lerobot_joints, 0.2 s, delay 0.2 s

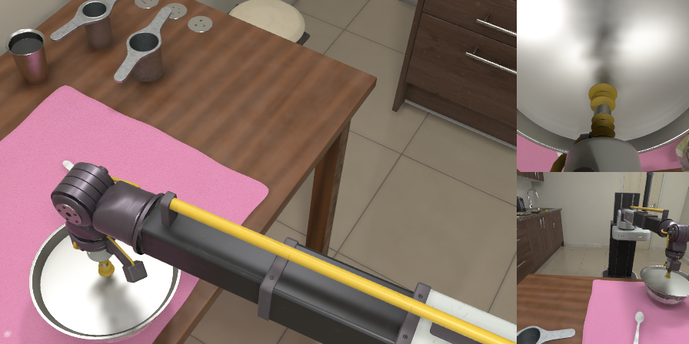R joints -7 92 143 151 0 -92 7, 818 90 103, 0 0 -100, 0 100 0, 40. Torso joints 531. Camera 339 448 1050, 32 -53 -78, -85 -53 2
{"j1.pos": -6.7, "j2.pos": 91.9, "j3.pos": 142.6, "j4.pos": 150.6, "j5.pos": 0.0, "j6.pos": -91.8, "j7.pos": 6.7, "grip.pos": 100, "t1.pos": 530.6}

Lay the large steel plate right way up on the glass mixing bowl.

{"j1.pos": -6.6, "j2.pos": 98.0, "j3.pos": 130.7, "j4.pos": 138.5, "j5.pos": 0.0, "j6.pos": -97.9, "j7.pos": 6.7, "grip.pos": 100, "t1.pos": 530.6}
